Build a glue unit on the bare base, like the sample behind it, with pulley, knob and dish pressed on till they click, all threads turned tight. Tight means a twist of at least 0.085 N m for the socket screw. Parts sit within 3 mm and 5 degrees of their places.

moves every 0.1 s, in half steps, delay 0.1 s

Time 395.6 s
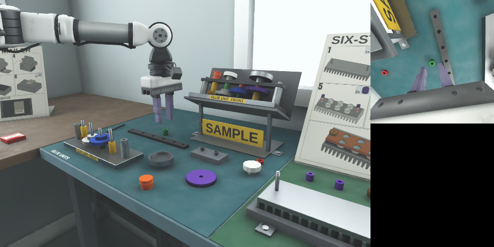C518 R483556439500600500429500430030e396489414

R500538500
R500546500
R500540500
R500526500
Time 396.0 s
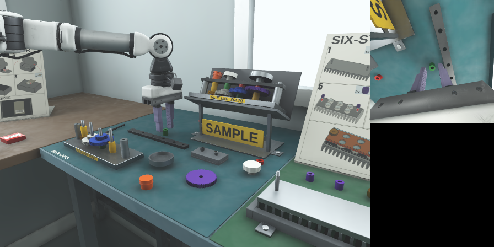C518 R483564439500600500429500430030e397493414

R500512500
hold
R500500500
hold
R500500500501500501470
hold
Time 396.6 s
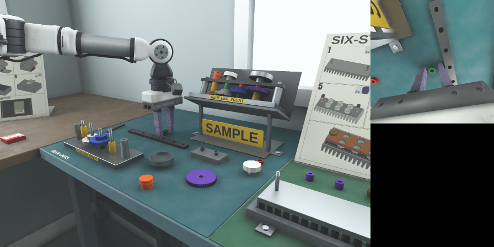C518 R483566439500600501429500430030e397494414

hold
hold
hold
hold
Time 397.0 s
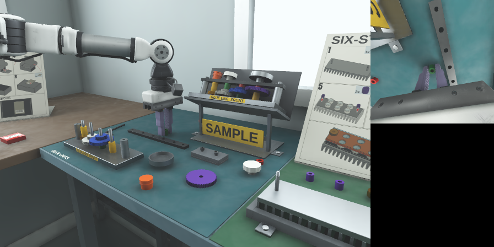C518 R483566439500600501429500430015e397494415

R500498500
R500486500
R496470498
R478454488
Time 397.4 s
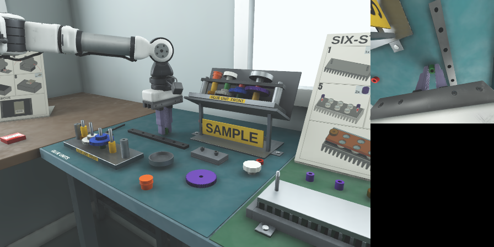C518 R483563439500600501429500430015e397492414

R454446477
R429452467
R415462461499500499500e411484471
R408470457
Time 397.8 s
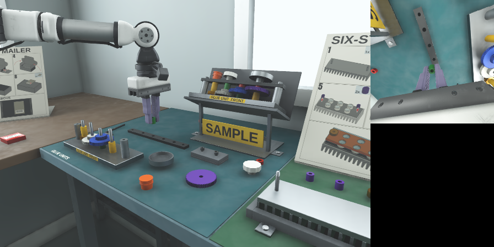C518 R470554433500600501429501430015e383487410

R410470455
R408472454
R408470457
R408472457
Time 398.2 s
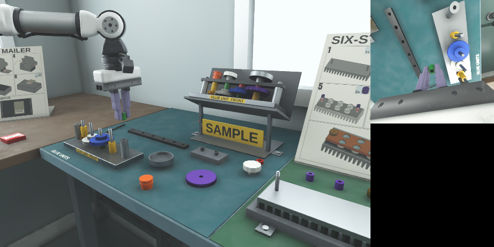C518 R452548424500600501429501430015e364483400

R417476460
R438488468
R460498480
R482504492
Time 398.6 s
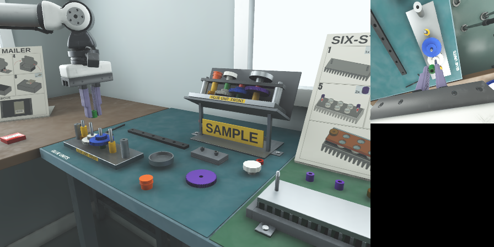C518 R438545417500600501429500430015e352481390

R493506498
hold
hold
hold
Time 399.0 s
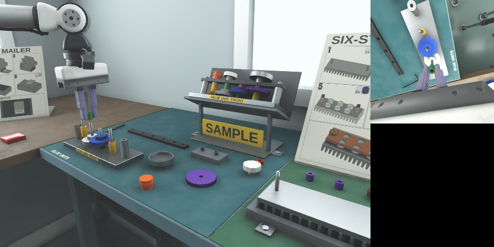C518 R438546417500600500429500430015e351482390

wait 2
R500504500
R500510500
R500512500
R500512500
R500512500
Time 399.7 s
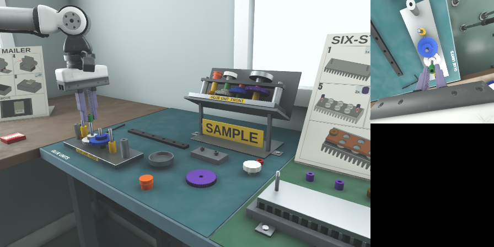C518 R437547417500600500429500430015e351483390

R500512500
hold
hold
hold
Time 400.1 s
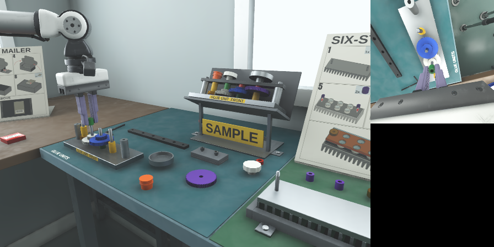C518 R437549417500600500429500430015e351483390

R500518500
R500534500
R501538499
R500530500500500500510
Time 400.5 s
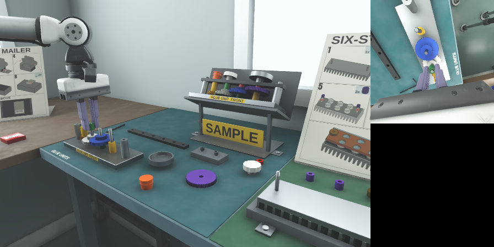C518 R438554417500600500429500430015e351486391

R500518500500500500508
hold
hold
hold
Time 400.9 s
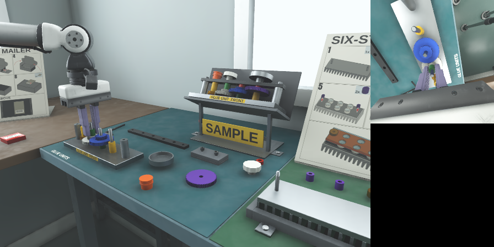C518 R438557417500600500429500430025e352487391

hold
R499496499
R500484500
R500466500
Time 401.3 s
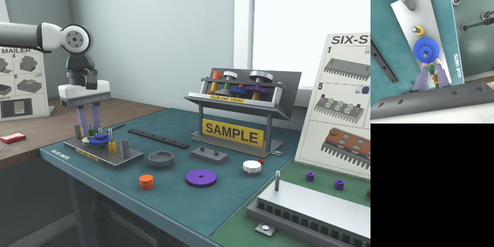C518 R437555417500600500429500430023e351486391

R504438499
R513422491
R541438473
R570470455500500500540
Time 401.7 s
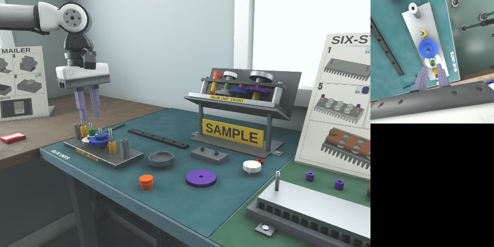C518 R441543415500600500429500430023e353479391

R586498443500500500540
R592512440500500500540
R592518437499500499540
R593520439499500499528
